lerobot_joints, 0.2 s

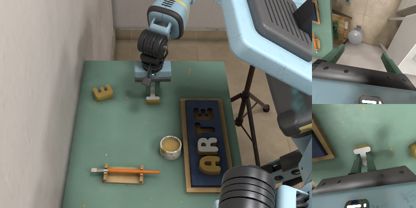R joints 136 45 -109 109 -85 78 -28, 496 -217 24, -1 -1 -100, 100 1 -1, 15. L joints 35 122 20 94 125 -105 15, 395 477 330, 0 0 -100, 0 100 0, 110. Torso joints 299. Base. Camera 525 749 1016, -3 -68 -73, -100 2 2
{"right_j1.pos": 135.8, "right_j2.pos": 45.1, "right_j3.pos": -108.8, "right_j4.pos": 109.5, "right_j5.pos": -85.0, "right_j6.pos": 78.3, "right_j7.pos": -28.0, "right_grip.pos": 14, "left_j1.pos": 35.1, "left_j2.pos": 122.5, "left_j3.pos": 19.7, "left_j4.pos": 94.3, "left_j5.pos": 125.3, "left_j6.pos": -105.2, "left_j7.pos": 14.6, "left_grip.pos": 100, "t1.pos": 298.9, "forward.pos": 0.0, "left.pos": 0.0, "turn_left.pos": 0.0}

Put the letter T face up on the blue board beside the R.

{"right_j1.pos": 136.4, "right_j2.pos": 45.2, "right_j3.pos": -108.4, "right_j4.pos": 109.6, "right_j5.pos": -84.3, "right_j6.pos": 79.0, "right_j7.pos": -27.8, "right_grip.pos": 14, "left_j1.pos": 35.1, "left_j2.pos": 122.5, "left_j3.pos": 19.7, "left_j4.pos": 94.3, "left_j5.pos": 125.3, "left_j6.pos": -105.2, "left_j7.pos": 14.6, "left_grip.pos": 100, "t1.pos": 298.9, "forward.pos": -0.2, "left.pos": 0.2, "turn_left.pos": 0.0}
